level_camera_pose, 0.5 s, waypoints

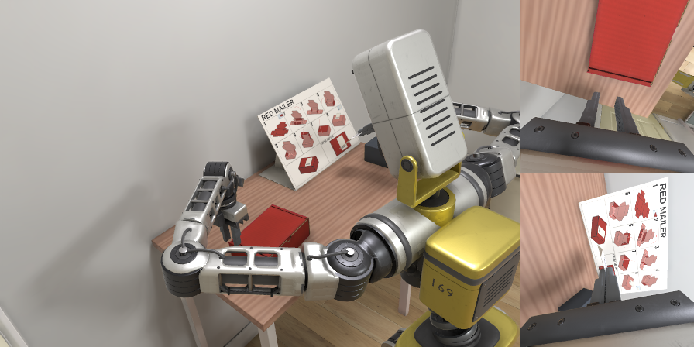R 266 641 1217, -61 57 55, -42 -82 39, 0. L -167 716 829, 0 100 0, 78 0 -62, 28. Base. Camera 843, -7 53 85, 99 12 0
R567660554439557555458418539000 L458679457500600500578500438028 B500500500

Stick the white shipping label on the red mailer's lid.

R527661527437557553456418537000
